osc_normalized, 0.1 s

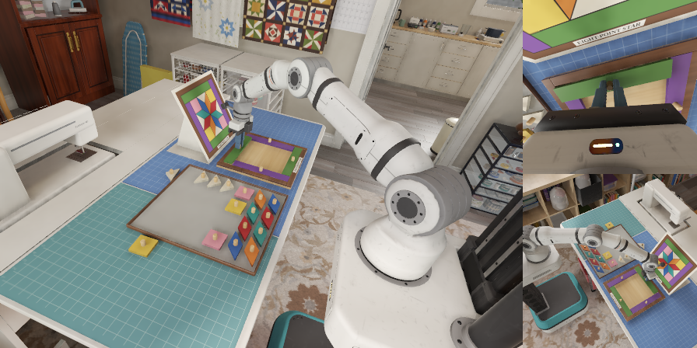R 604 -475 48, 0 0 -100, -19 -98 0, 12. Base. Camera 270 488 662, 18 -78 -59, -94 -31 12

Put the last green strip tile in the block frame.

[0.002, 0.003, -0.015, 0.000, 0.000, 0.000, 1.00, 0.000, 0.000, 0.000]
